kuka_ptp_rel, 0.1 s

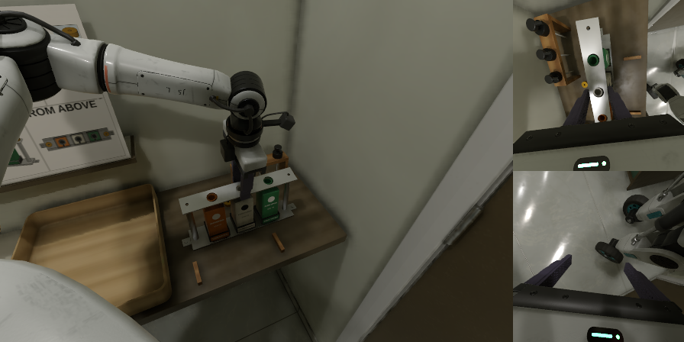R joints -48 5 28 59 -111 48 -16, -136 -317 484, 2 35 -94, 89 42 18, 128. L joints 111 50 -120 102 -91 77 16, 493 309 952, 12 17 -98, -56 -80 -20, 43. Torso joints 391. Base. Head 32 40. Camera 142 45 1370, 65 41 -64, 53 -85 0

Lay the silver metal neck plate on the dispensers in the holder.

L: PTP_REL {A1 -0.11, A2 -0.14, A3 0.03, A4 -0.35, A5 0.03, A6 -0.04, A7 -0.20}
L: GRIP(33.6)
